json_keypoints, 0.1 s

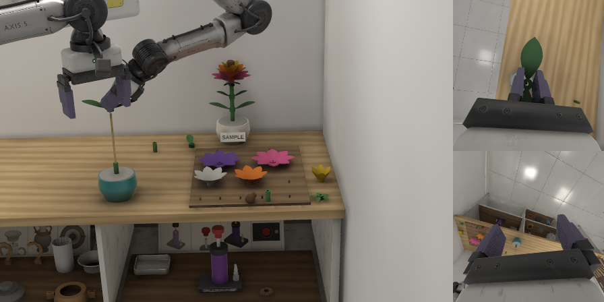R 505 -139 492, 0 0 -100, 0 -100 0, 94. L -78 106 277, -37 -60 -71, -85 52 0, 18. Base. Camera 1715 -580 927, -80 46 -39, 52 86 -3
{"right": {"points": [505.1, -138.7, 612.5, 505.2, -81.7, 492.5, 505.2, -195.7, 492.5]}, "left": {"points": [-33.9, 178.3, 362.6, -94.4, 116.4, 277.4, -62.1, 96.5, 277.4]}, "base": [0.0, 0.0, 0.000]}

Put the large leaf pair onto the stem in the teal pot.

{"right": {"points": [505.2, -138.7, 612.5, 505.2, -81.7, 492.5, 505.2, -195.7, 492.5]}, "left": {"points": [-33.2, 177.1, 355.6, -86.1, 110.4, 270.4, -69.1, 99.9, 270.4]}}
